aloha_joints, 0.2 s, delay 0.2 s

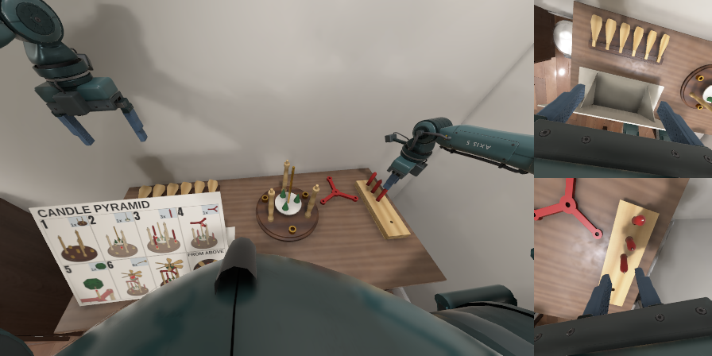R joints 84 70 -103 80 -89 72 -20, 455 -488 133, -1 0 -100, 49 -87 0, 36. L joints 121 49 -115 87 110 -91 34, 498 301 359, -1 0 -100, 0 -100 0, 110. Torso joints 438. Base. Head -7 48. Camera 107 -9 604, 66 -8 -74, -12 -99 0
[2.119, 0.858, -2.014, 1.523, 1.924, -1.582, 0.588, 1.00, 1.473, 1.224, -1.804, 1.389, -1.546, 1.252, -0.346, 0.33, 0.438, 0.000, 0.000, 0.000, -0.122, 0.837]

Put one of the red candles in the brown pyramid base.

[2.119, 0.858, -2.014, 1.523, 1.924, -1.582, 0.588, 1.00, 1.391, 1.187, -1.817, 1.339, -1.551, 1.160, -0.353, 0.27, 0.438, 0.000, 0.000, 0.000, -0.122, 0.837]
